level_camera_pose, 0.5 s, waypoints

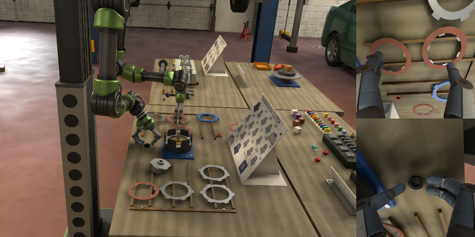R -108 823 1564, 8 100 -2, -97 9 24, 38, tips 0 -28 129, 12 27 131, -12 27 130. L 48 759 1803, 0 100 0, 14 0 99, 126, tips 0 76 145, 12 -74 147, -12 -74 146. Base. Camera 1650, 2 40 92, 100 -5 0
R473706641508600498403509524038t500500500i500500500m500500500 L512690701500600500514500599126t500500500i500500500m500500500 B500500500

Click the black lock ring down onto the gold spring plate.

R473707641508600498403509524029t500508500i500492500m500492500
